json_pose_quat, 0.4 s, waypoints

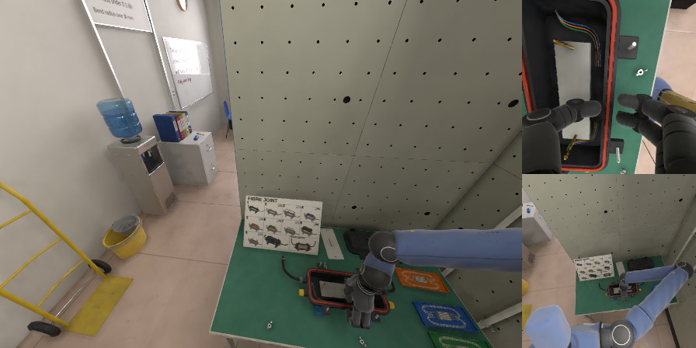R 454 -300 104, 0 1 -100, -100 -2 0, 22, tips 0 -23 158, 15 22 160, -15 22 160. Base. Camera 143 4 925, 81 12 -57, 14 -99 -1
{"arm": {"position": [0.454, -0.300, 0.104], "rotation": [0.004, -0.714, 0.700, 0.002], "gripper": 0.022, "thumb": [0.000, -0.023, 0.158], "index": [0.015, 0.022, 0.160], "middle": [-0.015, 0.022, 0.160]}, "base": [0.000, 0.000, 0.000]}

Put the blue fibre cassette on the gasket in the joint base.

{"arm": {"position": [0.453, -0.300, 0.154], "thumb": [0.000, -0.024, 0.158]}}
